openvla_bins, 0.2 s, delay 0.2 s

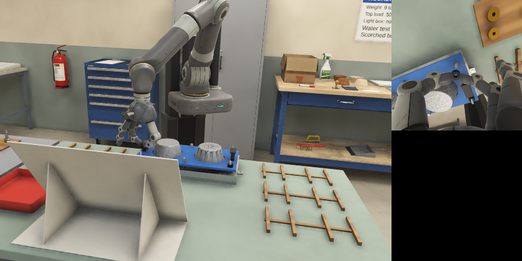R -205 55 1208, -5 94 33, -82 -23 53, 14, tips 0 -21 158, 30 96 176, 0 16 160, -30 95 177. Base. Camera 549, 4 -95 -32

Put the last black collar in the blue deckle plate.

124 132 124 128 126 128 0 128 128 128 128 128 128 128 128 128 128 128 128 128 128 128
